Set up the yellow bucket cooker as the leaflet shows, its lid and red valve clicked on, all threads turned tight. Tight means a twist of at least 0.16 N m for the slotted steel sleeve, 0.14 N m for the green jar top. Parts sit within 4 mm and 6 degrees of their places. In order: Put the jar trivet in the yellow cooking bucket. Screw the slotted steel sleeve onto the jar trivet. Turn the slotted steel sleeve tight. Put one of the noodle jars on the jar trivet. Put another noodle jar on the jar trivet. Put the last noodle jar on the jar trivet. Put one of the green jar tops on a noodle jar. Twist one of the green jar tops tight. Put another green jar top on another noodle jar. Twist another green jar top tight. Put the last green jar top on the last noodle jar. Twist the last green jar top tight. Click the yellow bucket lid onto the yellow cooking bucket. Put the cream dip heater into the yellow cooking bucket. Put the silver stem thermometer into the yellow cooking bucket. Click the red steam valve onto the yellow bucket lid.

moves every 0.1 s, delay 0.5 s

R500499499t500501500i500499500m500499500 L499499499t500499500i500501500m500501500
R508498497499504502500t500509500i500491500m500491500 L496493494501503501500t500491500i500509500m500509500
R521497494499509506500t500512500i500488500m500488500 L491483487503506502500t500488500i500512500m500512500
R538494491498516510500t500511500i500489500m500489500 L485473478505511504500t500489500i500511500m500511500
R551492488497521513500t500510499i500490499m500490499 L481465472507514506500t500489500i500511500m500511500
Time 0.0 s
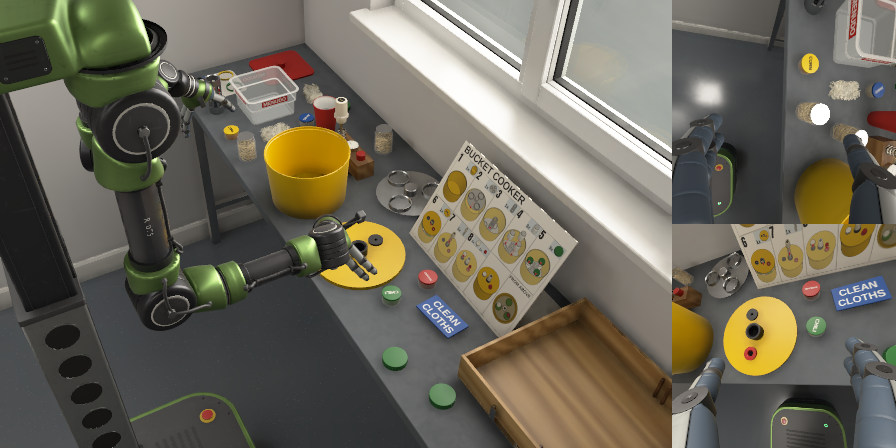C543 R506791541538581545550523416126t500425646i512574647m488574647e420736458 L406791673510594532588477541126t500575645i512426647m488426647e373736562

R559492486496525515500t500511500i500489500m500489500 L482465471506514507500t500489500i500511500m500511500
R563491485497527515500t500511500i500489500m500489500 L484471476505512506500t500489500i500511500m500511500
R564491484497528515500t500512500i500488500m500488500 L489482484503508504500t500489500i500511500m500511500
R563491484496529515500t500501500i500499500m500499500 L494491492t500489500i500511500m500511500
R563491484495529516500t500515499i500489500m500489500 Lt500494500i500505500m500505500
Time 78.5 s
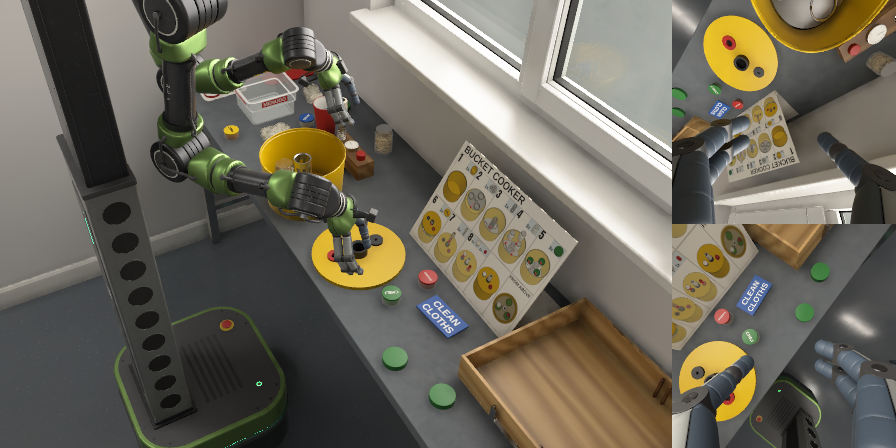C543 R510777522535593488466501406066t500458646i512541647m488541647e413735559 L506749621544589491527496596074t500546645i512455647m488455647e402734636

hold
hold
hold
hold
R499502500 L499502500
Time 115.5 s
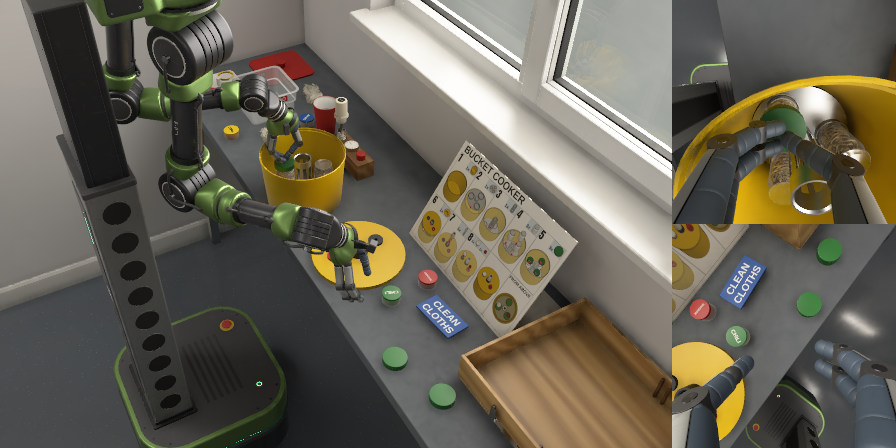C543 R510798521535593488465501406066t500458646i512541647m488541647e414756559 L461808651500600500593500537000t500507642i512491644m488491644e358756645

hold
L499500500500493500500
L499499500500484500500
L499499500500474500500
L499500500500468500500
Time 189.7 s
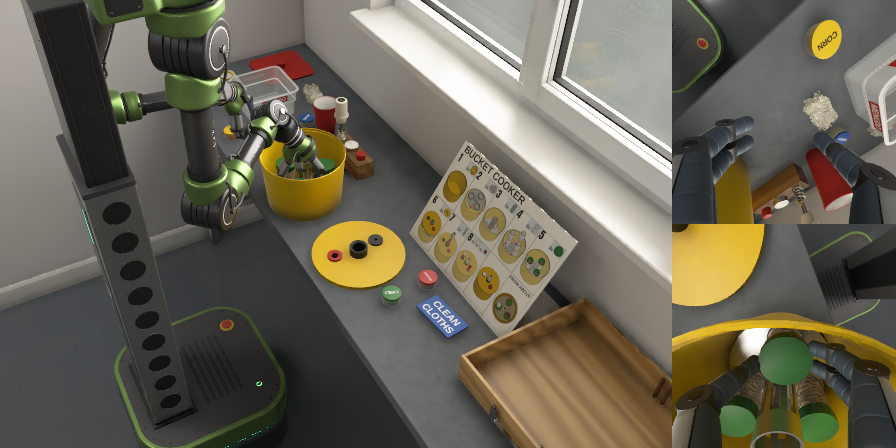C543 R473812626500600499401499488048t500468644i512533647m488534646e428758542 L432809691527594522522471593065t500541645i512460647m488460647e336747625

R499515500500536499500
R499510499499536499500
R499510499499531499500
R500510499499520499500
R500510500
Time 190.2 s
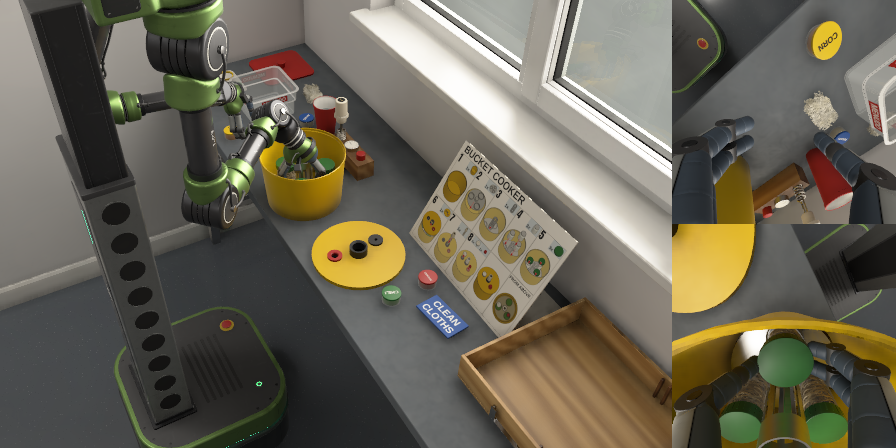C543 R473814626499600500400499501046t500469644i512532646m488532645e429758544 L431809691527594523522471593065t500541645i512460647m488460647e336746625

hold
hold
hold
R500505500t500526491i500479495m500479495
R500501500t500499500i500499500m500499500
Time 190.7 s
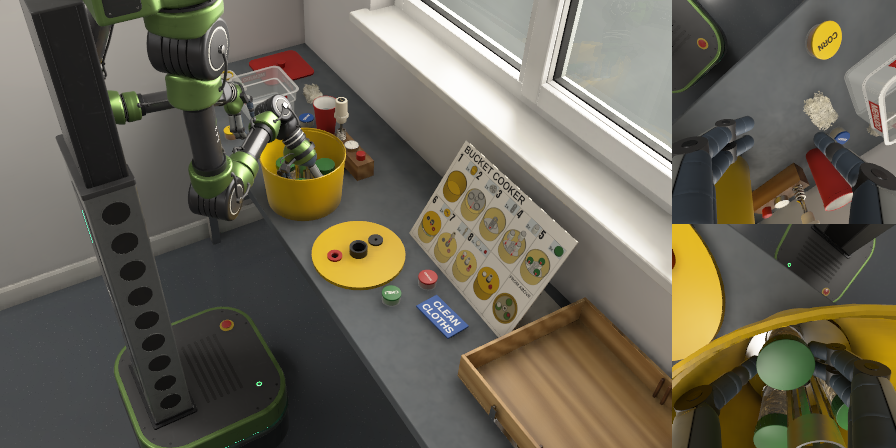C543 R473815626500600500409499541046t500469644i512533646m488532645e431758551 L431809691527594523522471593065t500541645i512460647m488460647e336747625

R500500500t500499500i500501500m500501500
Rt500498500i500502500m500502500
Rt500498500i500503500m500503500
R500500499500501500500t500495500i500505500m500506500
Rt500493502i500506501m500506501
R499498499t500495502i500504501m500504501
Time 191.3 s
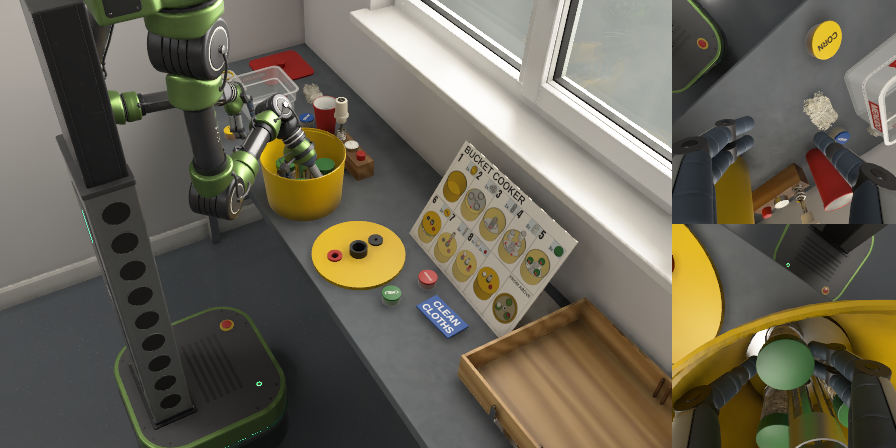C543 R473814626499600500410499543048t500467644i512533646m488533646e431758552 L431809691527594522522471593065t500541645i512460647m488460647e336747625

R499489499
R500477499
R500464499
R500457499
R500459500
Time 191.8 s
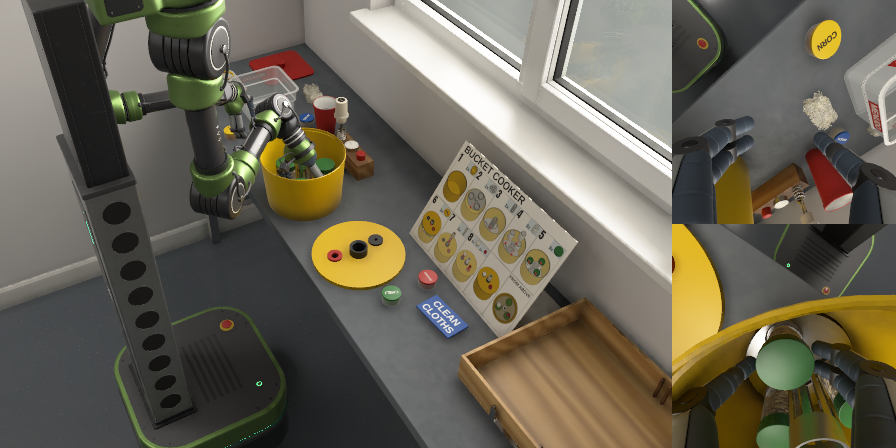C543 R473815626500600500410500544060t500461644i512539646m488539646e431758552 L432809691527594522522471593065t500541645i512460647m488460647e336747625

R499468500
R499481500
hold
R500497499
hold
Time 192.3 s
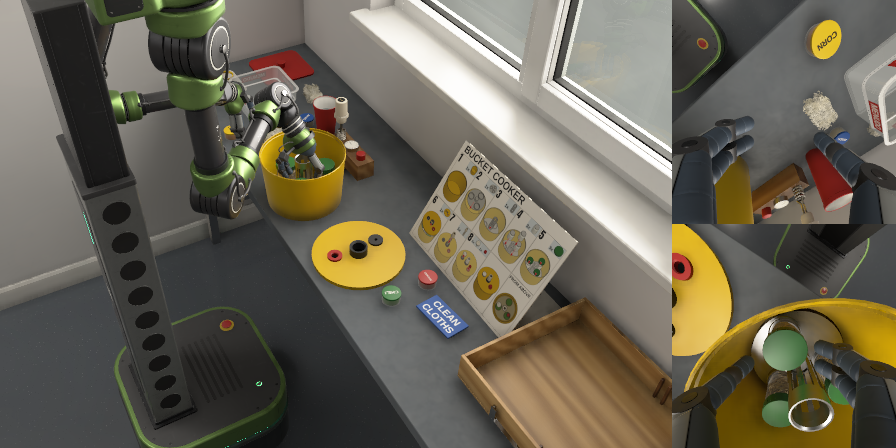C543 R473804626500600500410500544065t500458646i512541647m488541647e431758552 L432809691527594522522471593065t500541645i512460647m488460647e336747625

hold
R501499504502496499500t500498500i500501500m500501500
R502498511503491499500
R502497521504486499500
R502497529503482500500
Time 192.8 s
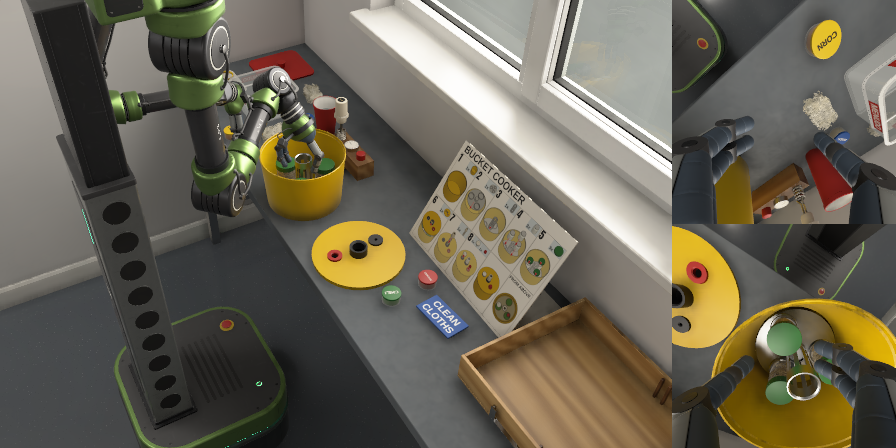C543 R473795626500600500410500544065t500458646i512541647m488541647e432758554 L432809691527594522522471593065t500541645i512460647m488460647e336747625

R502501532501481502500
R502506531498482503500
R502513523497486503500
R501517514498490502500
R500519506499494501500
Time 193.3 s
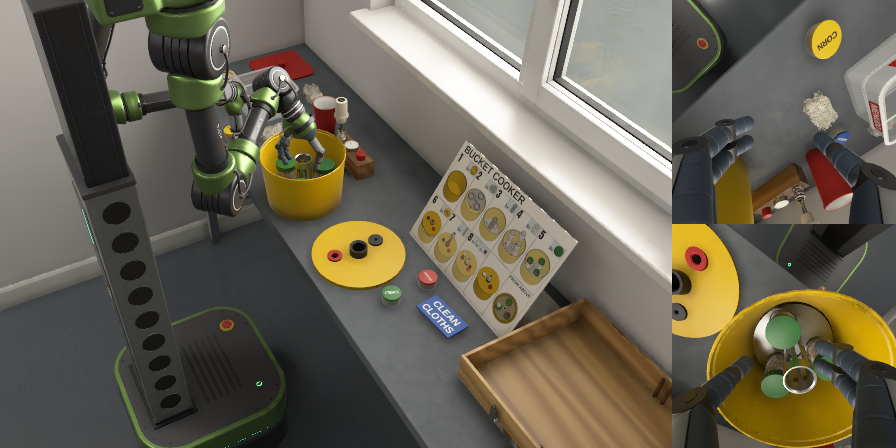C543 R474795630500600502407500536067t500457646i512541647m488541647e432758554 L432809691527594522522471593065t500541645i512460647m488460647e336747625

R499518501
R499512499
R499506498501500500500
hold
R500500499
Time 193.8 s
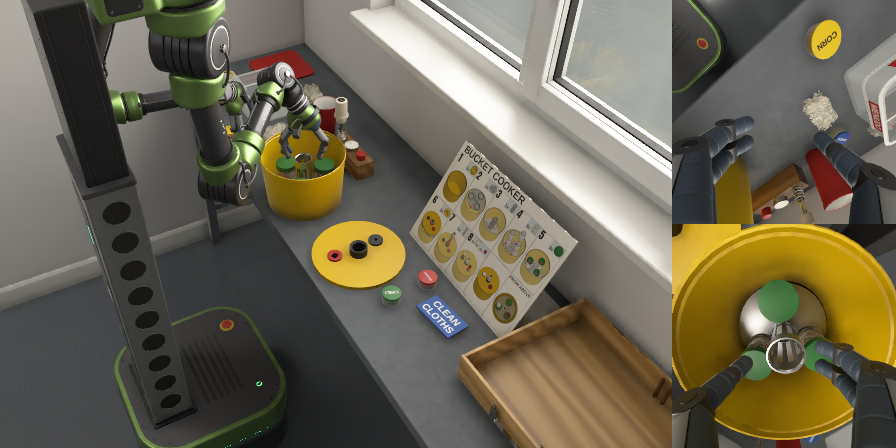C543 R475798641496600500401497513067t500457646i512541647m488541647e434757562 L432809691527594522522471593065t500541645i512460647m488460647e336747625

hold
Rt500504500i500496500m500496500
Rt500512500i500488500m500488500
Rt500512500i500488500m500488500
Rt500512500i500488500m500488500
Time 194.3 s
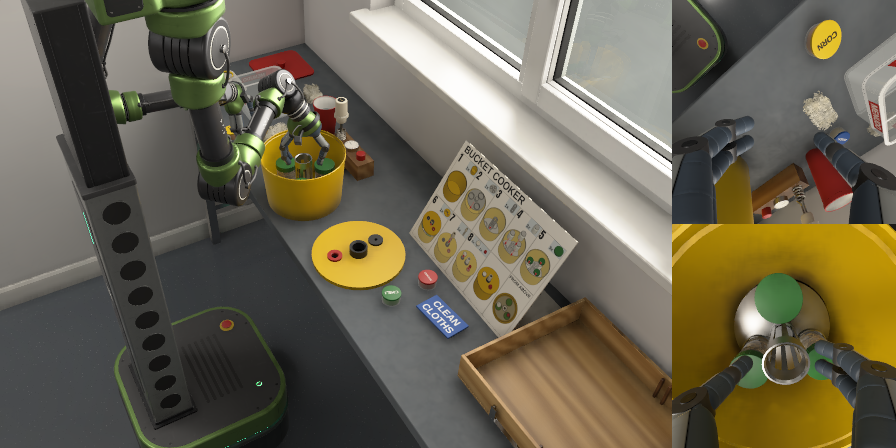C543 R475803642496600500401496510067t500457646i512541647m488541647e434757562 L432809691527594522522471593065t500541645i512460647m488460647e336747625

Rt500502500i500498500m500499500
Rt500505498i500496499m500496499
Rt500510497i500492498m500492498
Rt500515495i500489497m500488497
Rt500513496i500489497m500488497
R499499499500498500500t500515496i500487497m500486497
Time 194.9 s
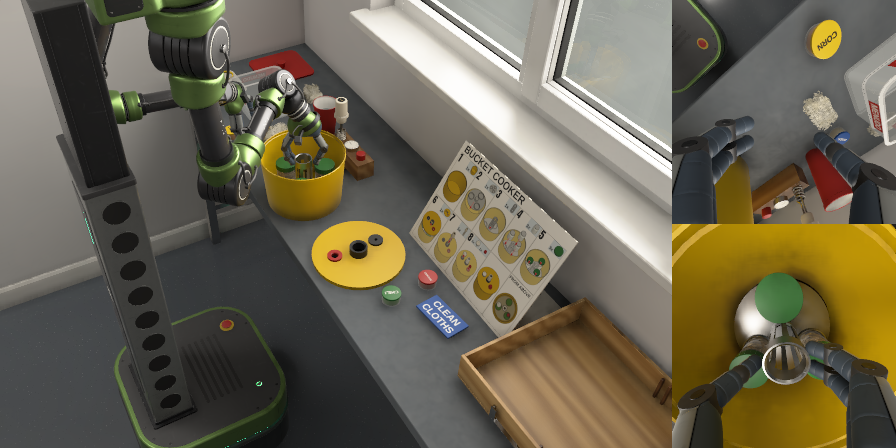C543 R475803642496600500401496510045t500469646i512530647m488531647e434757562 L432809691527594522522471593065t500541645i512460647m488460647e336747625

R499499499500496500500
R498499498500495500500i500487497m500486497
R498499498500496500500
R498499498500497500500
R499499499
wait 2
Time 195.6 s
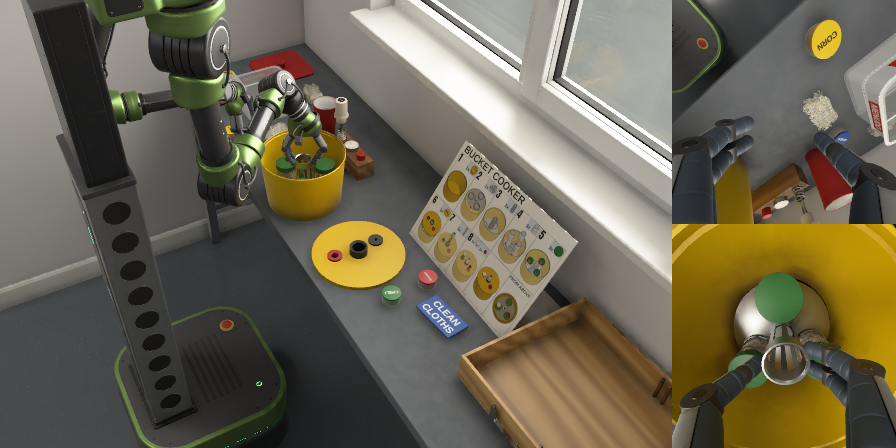C543 R475803642496600500400496508040t500472644i512529646m488530646e434757561 L432809691527594522522471593065t500541645i512460647m488460647e336747625

Rt500507499i500494499m500493499
Rt500499500i500499500m500499500
Rt500499500i500501500m500501500
Rt500498500i500503500m500503500
Rt500497500i500504500m500504500
Rt500492500i500508500m500508500
Rt500490500i500509500m500509500
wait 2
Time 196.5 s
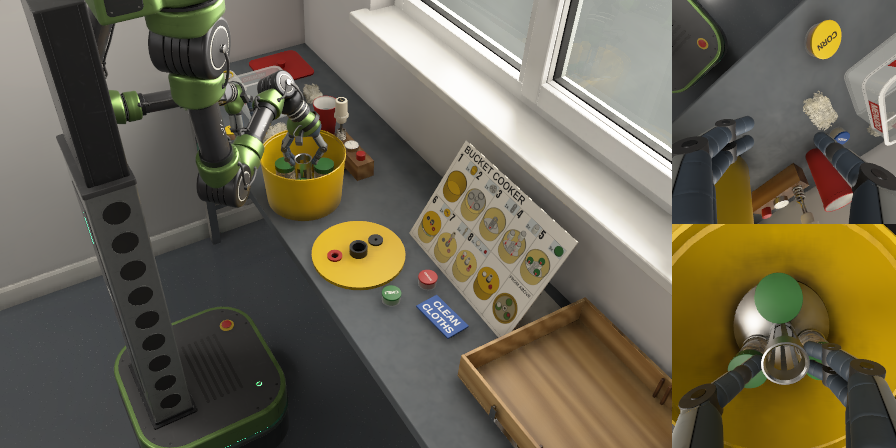C543 R474803642496600500400496504044t500469645i512530647m488531647e434757561 L432809691527594522522471593065t500541645i512460647m488460647e336747625

Ri500502500
R499493499
R499482499t500499501
R500475498502503499500
R502476494504507497500
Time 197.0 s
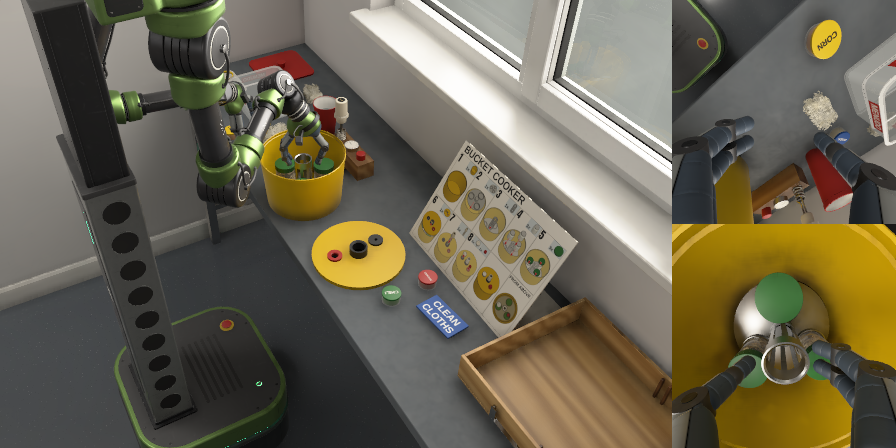C543 R474803642496600500400496504063t500459645i512540647m488540647e434757561 L432809691527594522522471593065t500541645i512460647m488460647e336747625

R505480487507512495500
R509483477509516493500
R514485466510519493500
R519486458510520493500
R522486453510521494500
R522487450509521496500
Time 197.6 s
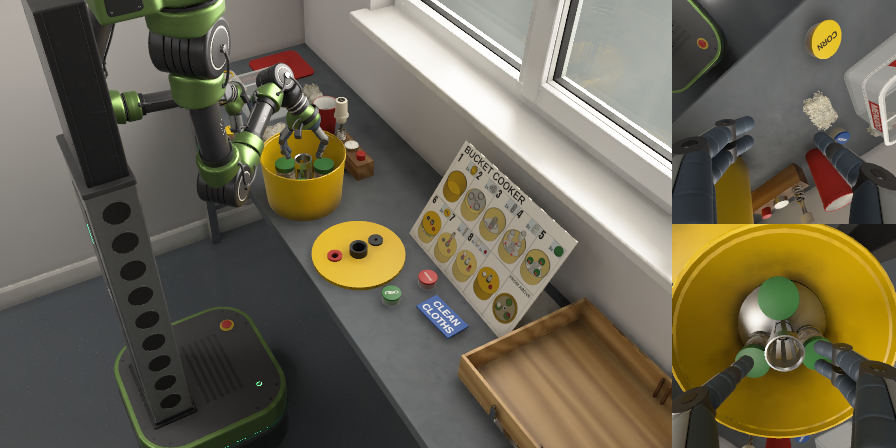C543 R474797641497600502400497507065t500458646i512540647m488541647e434757560 L432809691527594522522471593065t500541645i512460647m488460647e336747625

R523489449508522497500
R523493450506523498500
R523501452505523498500
R522510454504523498500
R522520456503523498500
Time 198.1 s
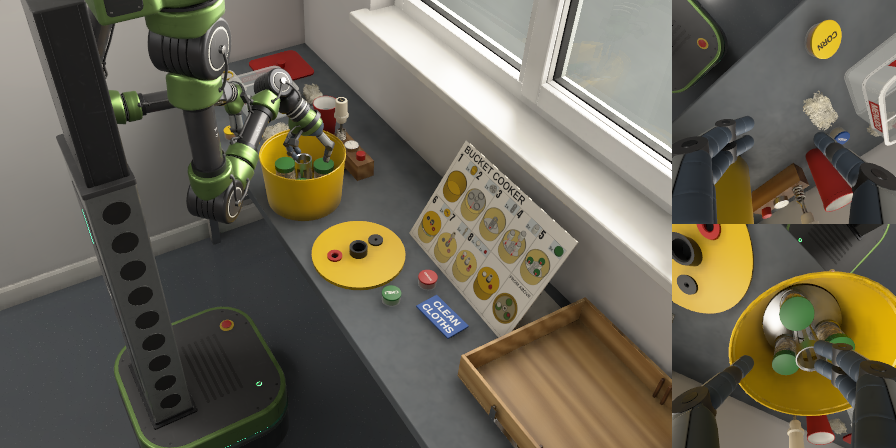C543 R481790627509598516406504534065t500458646i512540647m488541647e430758547 L432809691527594522522471593065t500541645i512460647m488460647e336747625

R522528457502524498500
R523536458502524498500
R523542457501524498500
R522545460501523498500
R521547465501522498500
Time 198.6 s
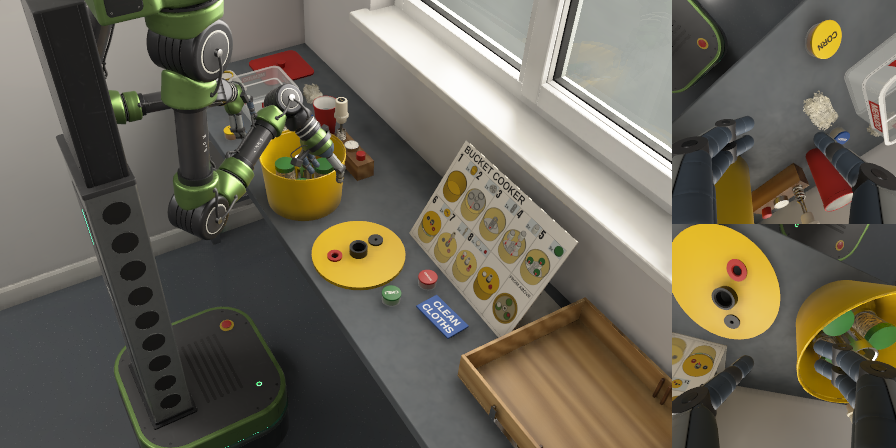C543 R491788606519596521423502564065t500458646i512540647m488541647e422757535 L432809691527594522522471593065t500541645i512460647m488460647e336747625

R518542475501519498500
R514534486501515498500
R508522494501509499500
R504511499
R501504500500502500500
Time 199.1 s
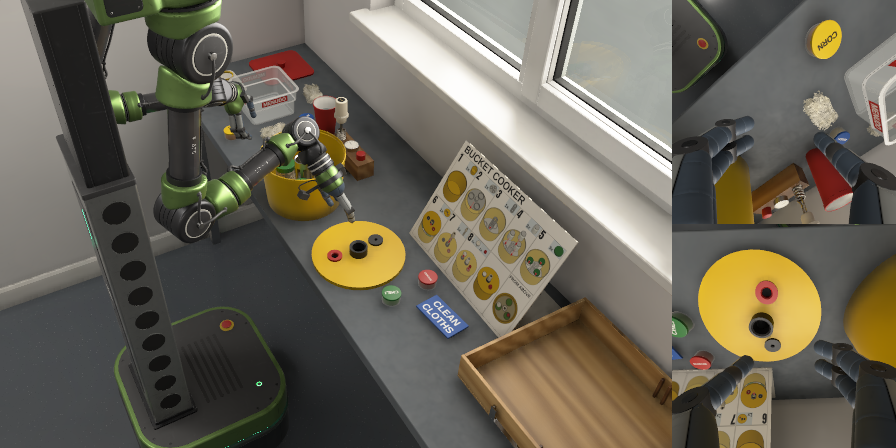C543 R501804587528595515451501587065t500458646i512540647m488541647e415756534 L432809691527594522522471593065t500541645i512460647m488460647e336747625

hold
hold
hold
R502508501
R504518502
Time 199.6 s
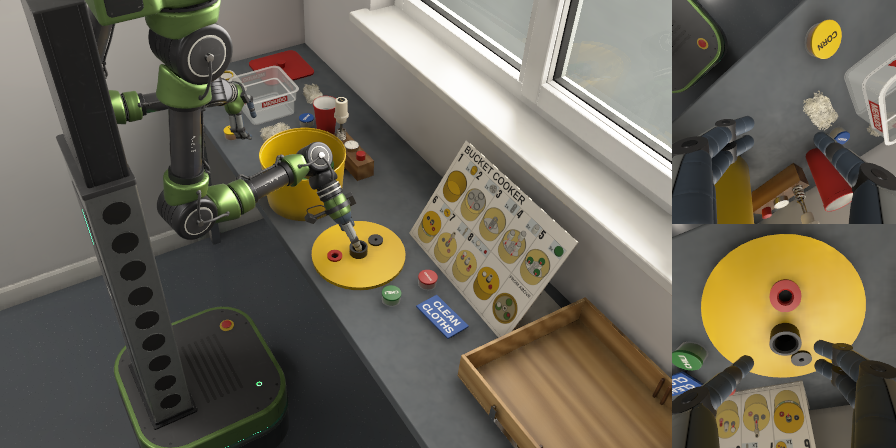C543 R507817580532594511469500595065t500458646i512540647m488541647e416757537 L432809691527594522522471593065t500541645i512460647m488460647e336747625

R507525502
R508527503
R507523502
R505518502
R503510501
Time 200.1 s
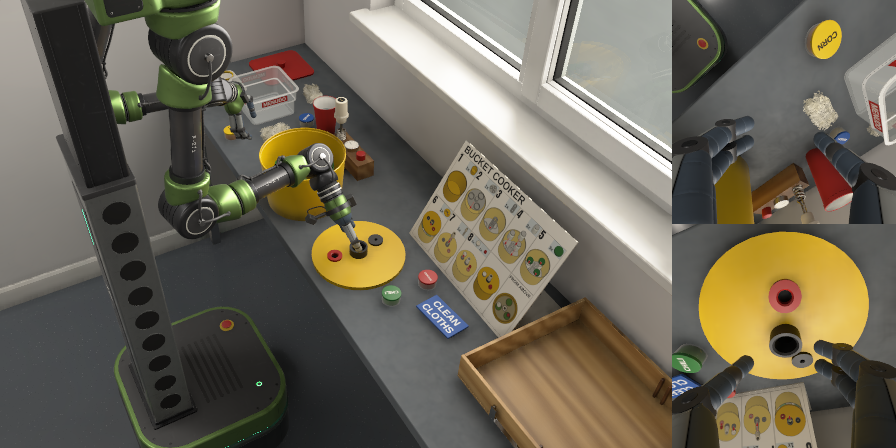C543 R507819581532594510470500595065t500458646i512540647m488541647e417757538 L432809691527594522522471593065t500541645i512460647m488460647e336747625

hold
R500501499
hold
hold
Rt500504500i500496500m500496500
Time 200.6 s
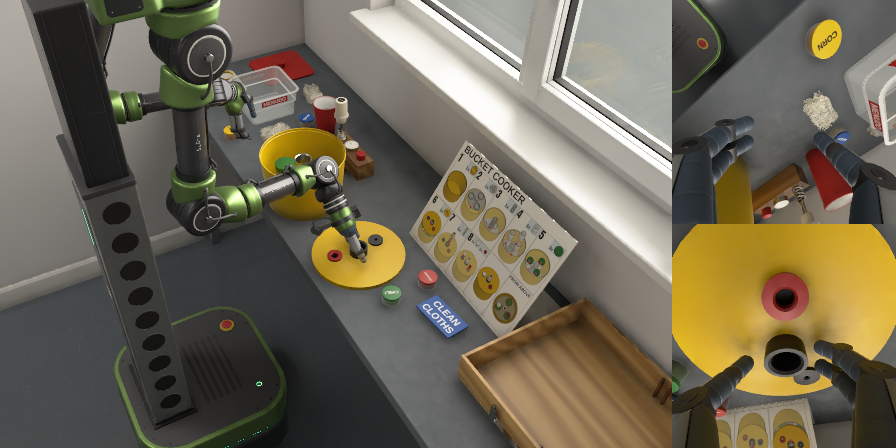C543 R510829582532594510470500595065t500458646i512540647m488541647e421758541 L432809691527594522522471593065t500541645i512460647m488460647e336747625

Rt500512500i500488500m500488500
Ri500488500m500488500
Rt500512500i500488500m500488500
Rt500502500i500499500m500499500
Rt500510497i500494498m500493498
Rt500525490i500483494m500481494
Rt500537481i500471489m500470489
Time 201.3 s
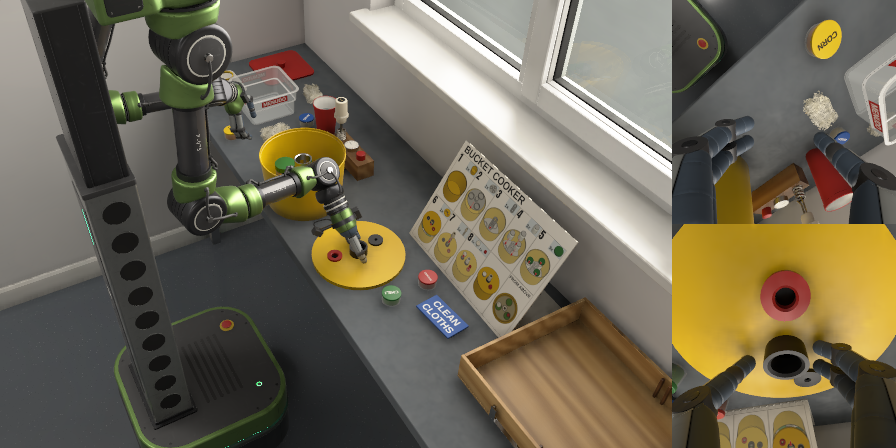C543 R511830582532594510470500595058t500462646i512537647m488537647e421758541 L432809691527594522522471593065t500541645i512460647m488460647e336747625

R500497500500499500500t500537481i500470489m500468488
R500485500500498500500t500537481i500468488m500466487
R500471500500495501500
R500453499501491503500
R501440499502486504500
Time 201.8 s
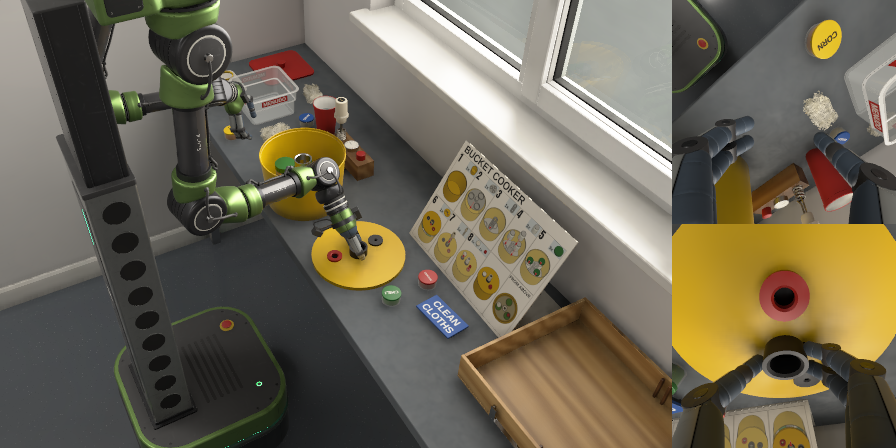C543 R510830582532594510470500595039t500472645i512528646m488529646e421758541 L432809691527594522522471593065t500541645i512460647m488460647e336747625

R500432501503483505500
R498431504503481505500
R495434510503479504500
R490440518502477503500
R483450529501474502500
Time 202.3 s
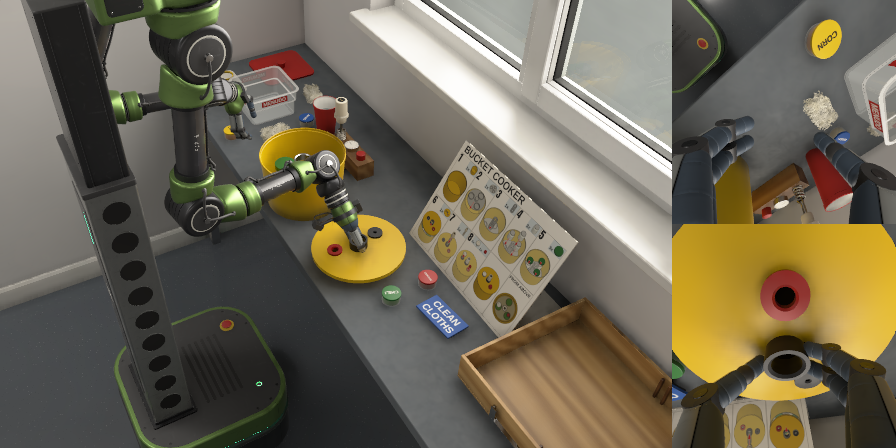C543 R511822582530595512465499594037t500474644i512528646m488529646e419757540 L432809691527594522522471593065t500541645i512460647m488460647e336747625

R475460539499471500500
R469471548498469499500
R466480553498468498500
R464489556499468498500
R463494557500468498500
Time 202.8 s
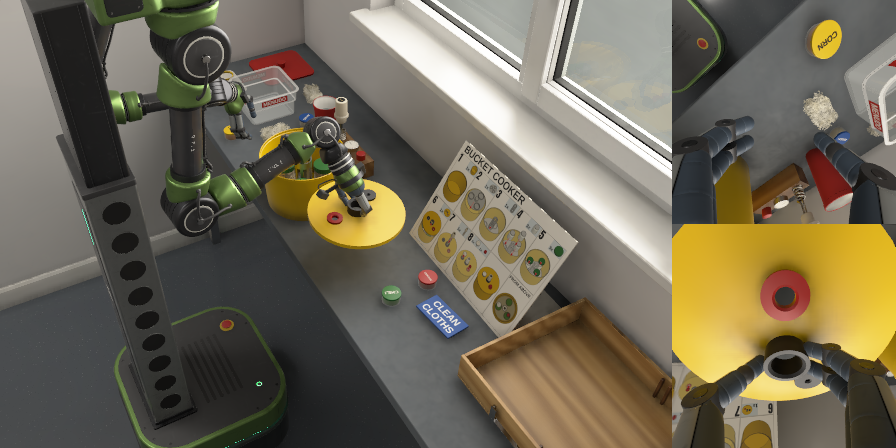C543 R509793585518595524440492579037t500474644i512528646m488529646e418757540 L432809691527594522522471593065t500541645i512460647m488460647e336747625

R463498558501468499500
R463500558502469499500
R463501558503469499500
R464503556504469498500
R469506547504471498500
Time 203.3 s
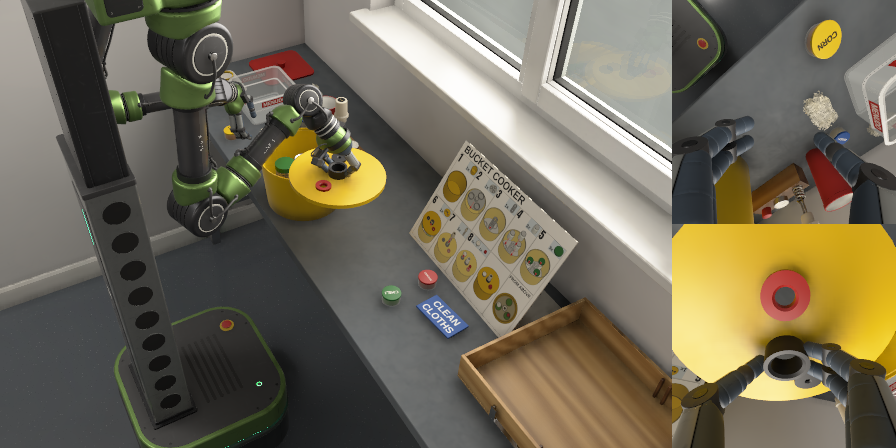C543 R497781606508596527411495545037t500474644i512528646m488529646e422758540 L432809691527594522522471593065t500541645i512460647m488460647e336747626

R476509536505473499500
R485513522504480499500
R493515511503487500500
R498513503502494500500
hold
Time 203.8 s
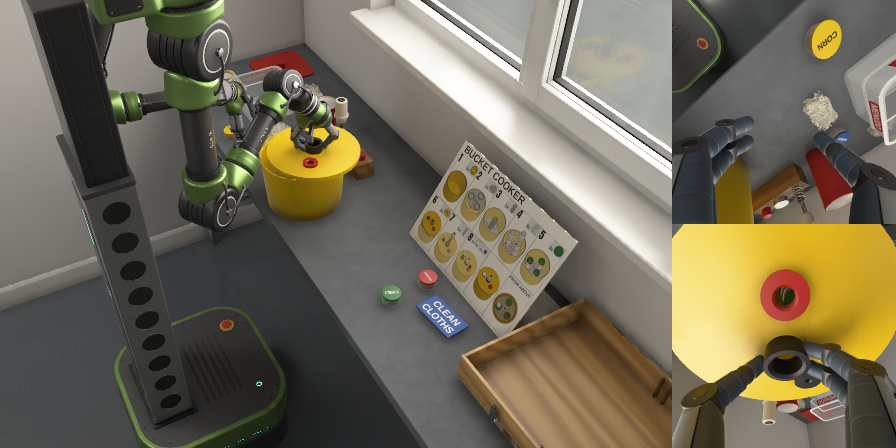C543 R481781631497596529400497499037t500474644i512528646m488529646e428758543 L432809691527594522522471593065t500541645i512460647m488460647e336747626

hold
Rt500536483m500465486
hold
R499500499
R499504499499500501500
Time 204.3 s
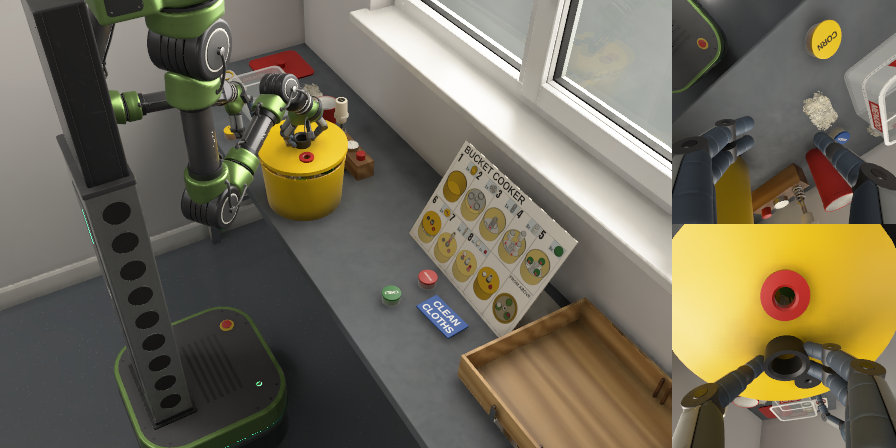C543 R475786641490594531404499471037t500474644i512528646m488529646e428758544 L432809691527594522522471593065t500541645i512460647m488460647e336747625

R499509499497500501500
R500513500
R500515500
R500516499
R499516499
R499516498
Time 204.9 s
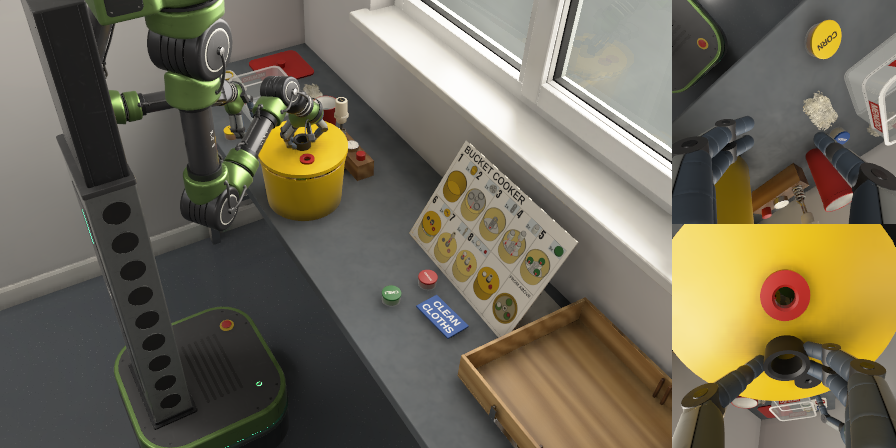C543 R475787641489594532404499471037t500474644i512528646m488529646e428758544 L432809691527594522522471593065t500541645i512460647m488460647e336747625

R499520498t500537481m500467488
R500521499
R500520499
hold
Ri500468490
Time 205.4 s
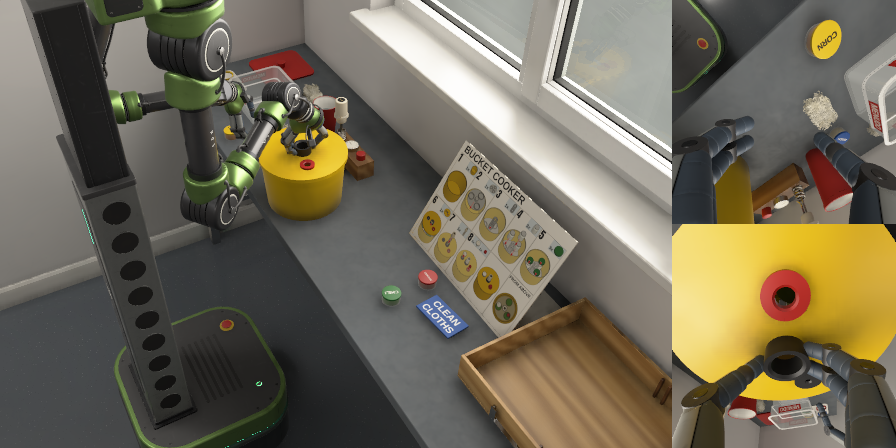C543 R475792642489595530404498471037t500474644i512528645m488529646e428758544 L432809691527594522522471593065t500541645i512460647m488460647e336746625

hold
hold
R499512498
R499506498
R499501499
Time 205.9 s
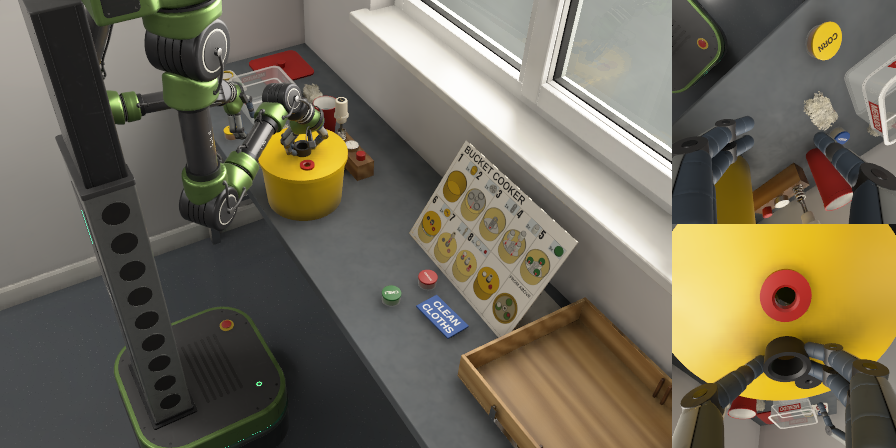C543 R475793642488594531404498471037t500475643i512529644m488529646e428758544 L431809691527594523522471593065t500541645i512460647m488460647e336746625

R499497499
R499496499
R499497499500500500500
R499497499
hold
hold
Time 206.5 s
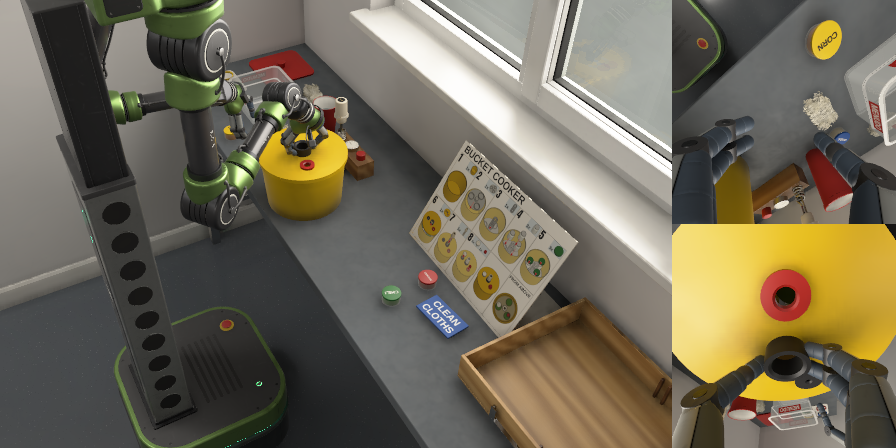C543 R475793642488595530404497471037t500475643i512529645m488529646e428758544 L432809691527594522522471593065t500541645i512460647m488460647e336747625

Rt500520493i500483496m500482496
Rt500499500i500499500m500499500
Rt500499500i500501500m500501500
Rt500498500i500502500m500502500
Rt500498500i500503500m500503500
Rt500492501i500507500m500507500
Rt500489501i500507500
Rt500492501i500505500m500504500
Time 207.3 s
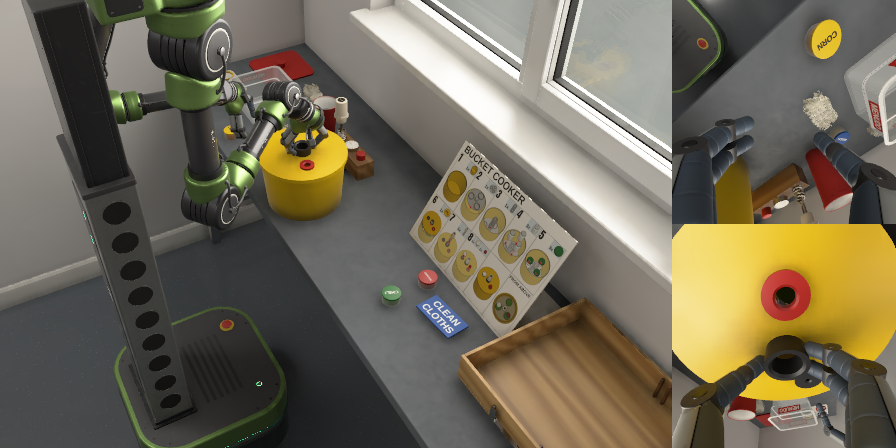C543 R475792641488595529404497471039t500473644i512529646m488530647e428758544 L432809691527594522522471593065t500541645i512460647m488460647e336747625

hold
hold
R500495497
R501485494
R503478495500502499500
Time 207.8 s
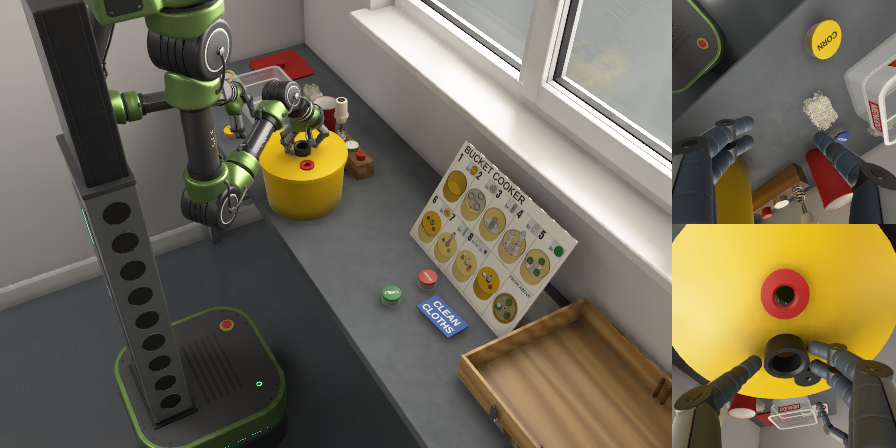C543 R475792641488595530404497471054t500465645i512536646m488537647e428758544 L432809691527594522522471593065t500541645i512460647m488460647e336747625

R505476500501507498500
R508478512501511497500
R513480528502515496500
R517484542503517496500
R521488551504519496500
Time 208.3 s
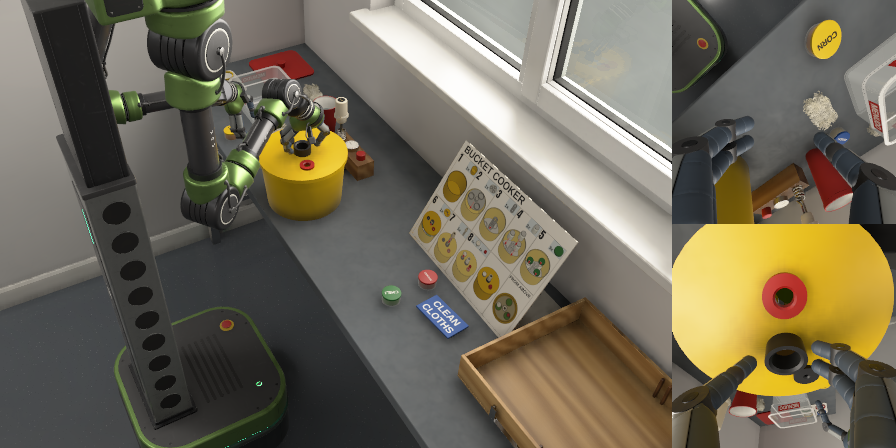C543 R475789640488595530404497471059t500461645i512538646m488538647e428758544 L432809691527594522522471593065t500541645i512460647m488460647e336747625

R523492555504520497500
R524495557505520497500
R525498557505520499500
R525499557505519500500
R524501554504518501500
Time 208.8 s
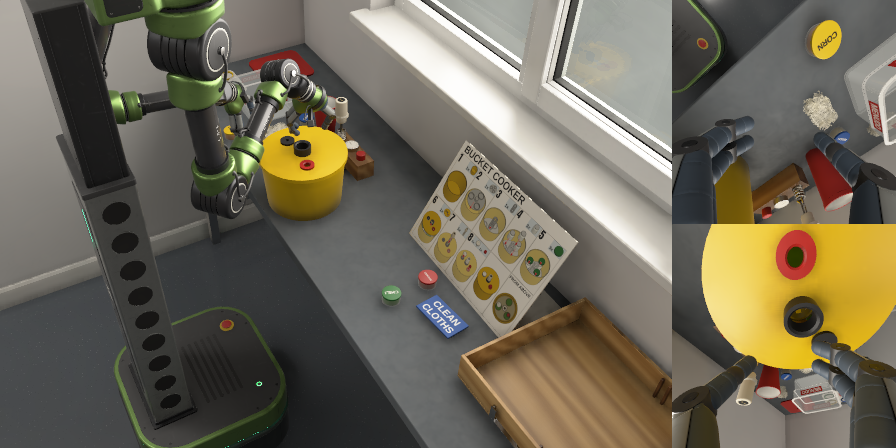C543 R480780650499594533401503490059t500461645i512538646m488538647e432758553 L432809691527594522522471593065t500541645i512460647m488460647e336747625

R522503549504517502500
R518506539504515502500
R512509527503511502500
R506509514502507501500
R502506505
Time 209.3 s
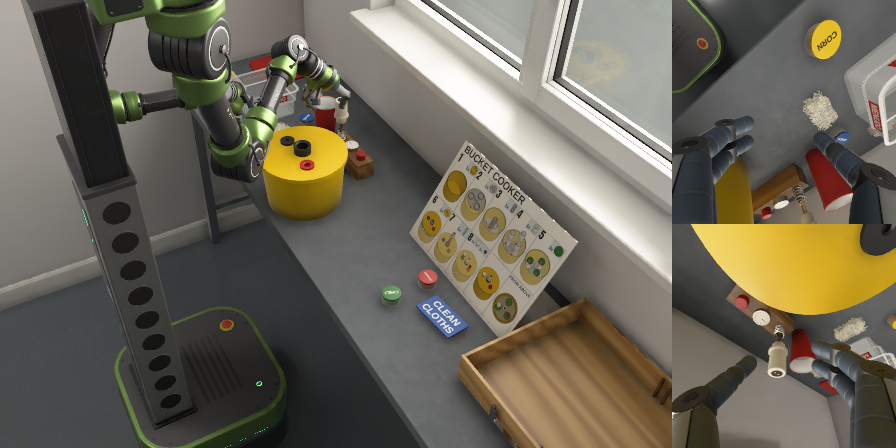C543 R492779676511592538402504520059t500461645i512538646m488538647e440753577 L432809691527594522522471593065t500541645i512460647m488460647e336747626

hold
hold
hold
hold
R500508502
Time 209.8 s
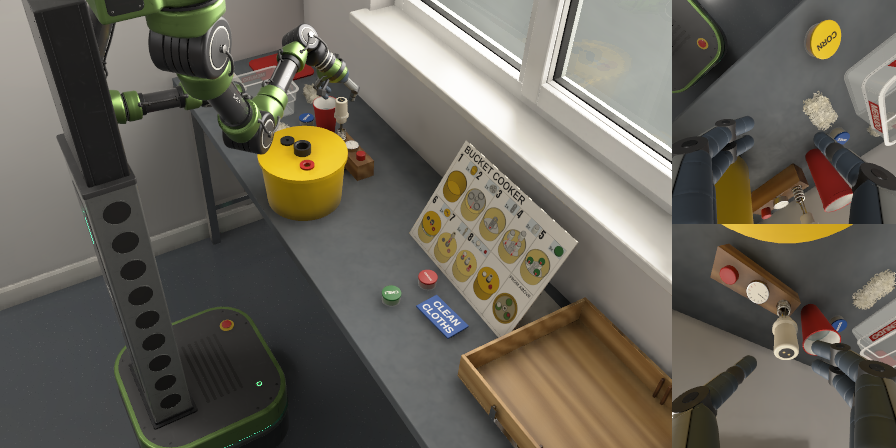C543 R499783690516591539407500537059t500461645i512538646m488538647e446745593 L432809691527594522522471593065t500541645i512460647m488460647e336747625

R501517505
R502524508
R503525510
R503522509
R503517506
R502510503
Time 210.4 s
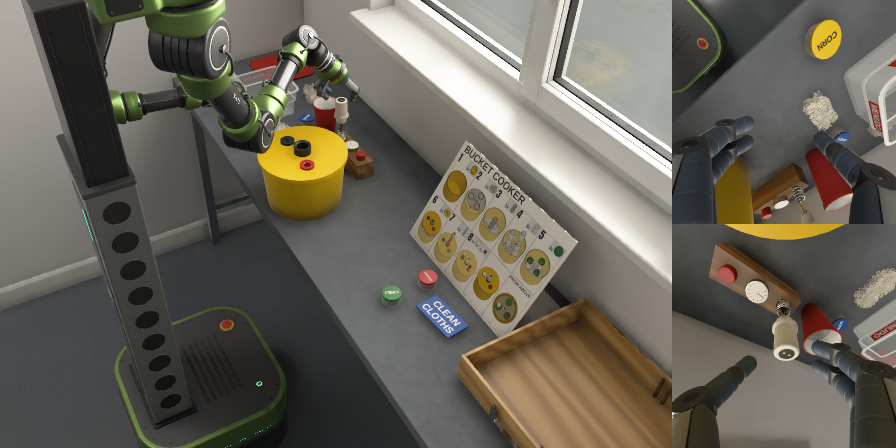C543 R499784690516591539407500538059t500461645i512538646m488538647e446745594 L432809691527594522522471593065t500541645i512460647m488460647e336747625

hold
hold
hold
hold
hold
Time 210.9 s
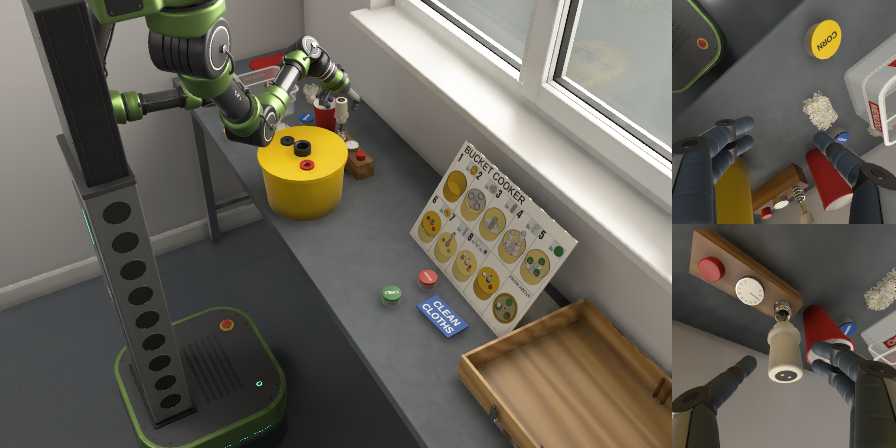C543 R500794694516591539407500538059t500461645i512538646m488538647e447742597 L432809691527594522522471593065t500541645i512460647m488460647e336747625

Rt500508501i500492501m500491500
Rt500512501i500488501m500488500
Rt500512500i500488500m500488499
Rt500513500i500487500m500487500
Rt500504499i500497499m500497499
Rt500513496i500490497m500490497
Rt500523490i500482494m500483494
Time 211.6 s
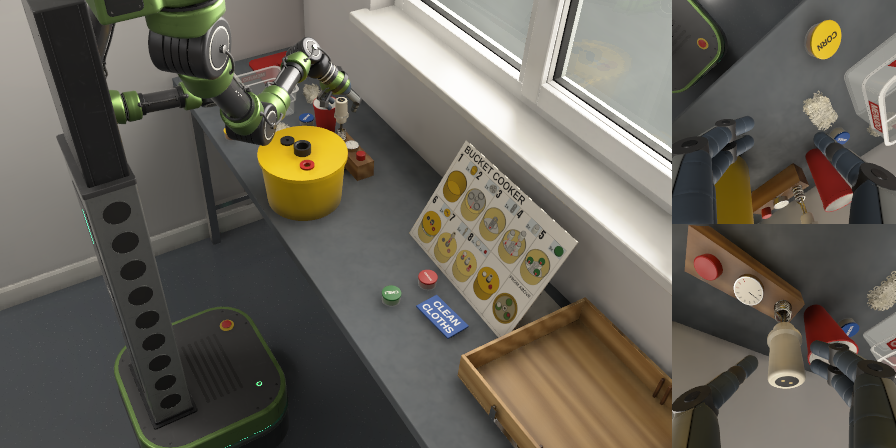C543 R501795695516591539407500538052t500465646i512535647m488534647e447742598 L432809691527594522522471593065t500541645i512460647m488460647e336747625

Rt500530485i500475491m500476491
R499492499t500528486
R499479499i500475490
R500464499t500527487m500476491
R500450498
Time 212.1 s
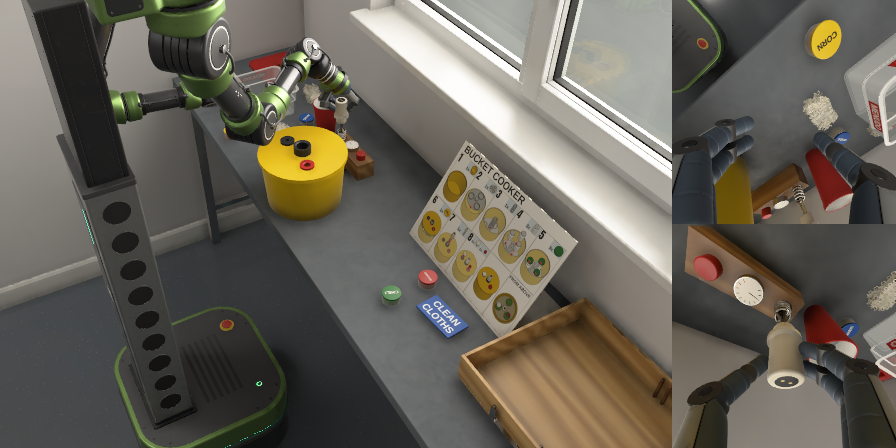C543 R501795695516591539407500538028t500478645i512524646m488523646e447742598 L432809691527594522522471593065t500541645i512460647m488460647e336747625

R498443494501498500500
R494443487501495500500
R490446477500493499500
R486448468500493499500
R483450462500492499500
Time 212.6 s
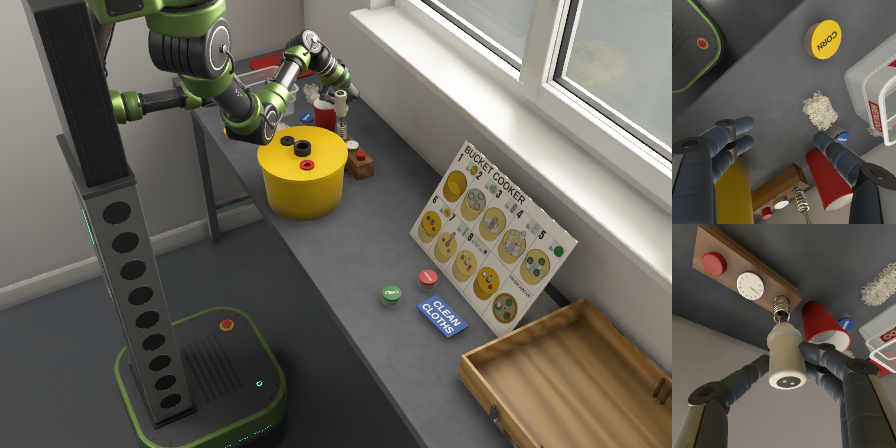C543 R501787695516591539407500538026t500479644i512523646m488522646e447742598 L432809691527594522522471593065t500541645i512460647m488460647e336747625

R481453458501492499500
R479457455501491499500
R478462452500491499500
R476469448499491499500
R475477445499491499500
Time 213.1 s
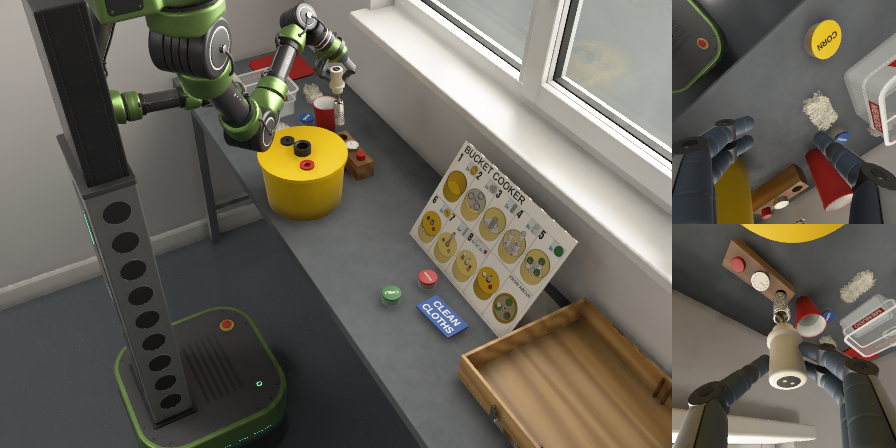C543 R497764687514590541405501530026t500479644i512523646m488522646e446744595 L432809691527594522522471593065t500541645i512460647m488460647e336746625

R474483443498491500500
R473486442498492500500
R475488446498493501500
R477492453498494501500
R483500465499495502500
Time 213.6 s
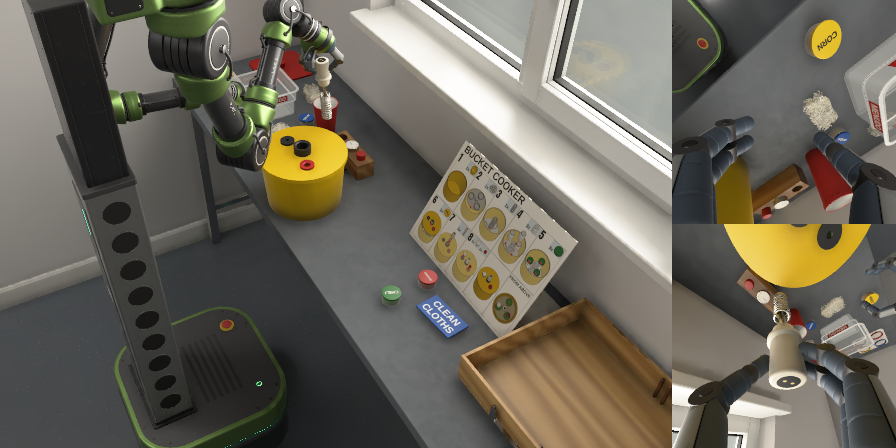C543 R487747667510590543402503517026t500479644i512523646m488522646e443750584 L432809691527594522522471593065t500541645i512460647m488460647e336747625

R490509478499496502500
R495512489500497502500
R498508495t500526488i500474490
hold
hold
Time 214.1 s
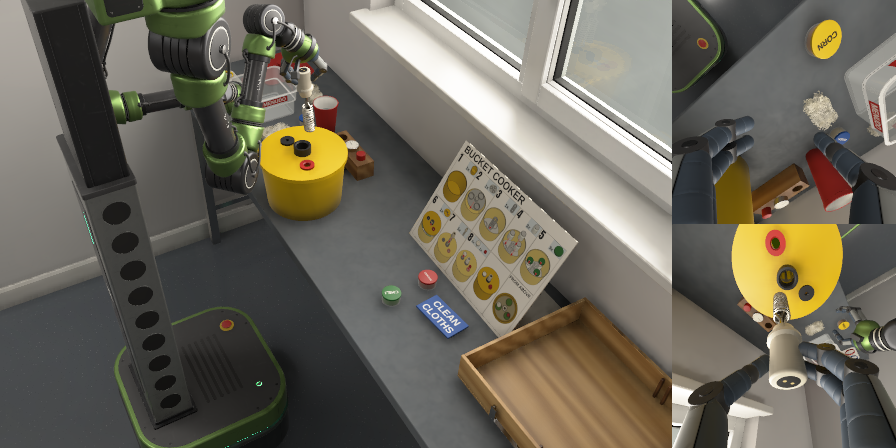C543 R476741645505591542400502506026t500479644i512523646m488522646e438755570 L432809691527594522522471593065t500541645i512460647m488460647e336747625

hold
R500505500498500502500
R501509500497500504500
R501514500
R500516500
R499519499
